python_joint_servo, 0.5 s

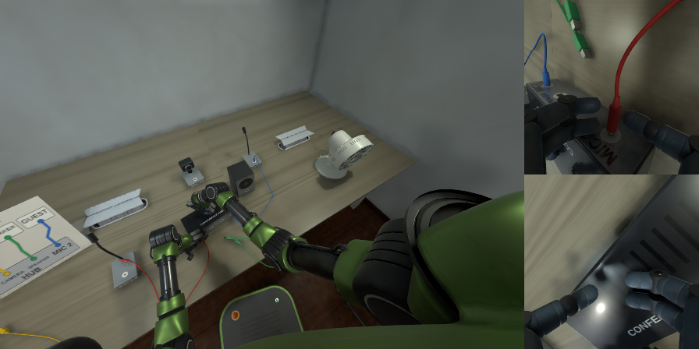R joints -30 24 69 38 -53 130, 587 153 824, 10 21 -97, -37 -90 -23, 26, tips 0 -22 129, 12 21 131, -12 21 130. L joints 6 -7 104 2 -95 -72, 458 166 785, 28 -61 -74, -28 69 -67, 22, tips 0 20 129, 12 -19 131, -12 -19 130. Torso joints 630. Base. Camera 103 -21 1630, 60 -18 -78, -28 -96 0
right.servo_j([-0.519, 0.413, 1.213, 0.663, -0.922, 2.265])
right.gripper.move(0.026)
right.move_thumb(0.000, -0.022, 0.129)
right.move_index(0.012, 0.021, 0.131)
right.move_middle(-0.012, 0.021, 0.130)
left.servo_j([0.096, -0.123, 1.814, 0.027, -1.654, -1.258])
left.gripper.move(0.022)
left.move_thumb(0.000, 0.020, 0.129)
left.move_index(0.012, -0.019, 0.131)
left.move_middle(-0.012, -0.019, 0.130)
torso.move(0.630)
base.move(0.000, 0.000, 0.000)

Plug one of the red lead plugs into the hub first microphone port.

right.servo_j([-0.515, 0.411, 1.188, 0.687, -0.903, 2.235])
right.gripper.move(0.031)
right.move_thumb(0.000, -0.022, 0.130)
right.move_index(0.012, 0.024, 0.134)
right.move_middle(-0.012, 0.027, 0.134)
left.servo_j([0.072, -0.198, 1.868, 0.006, -1.541, -1.152])
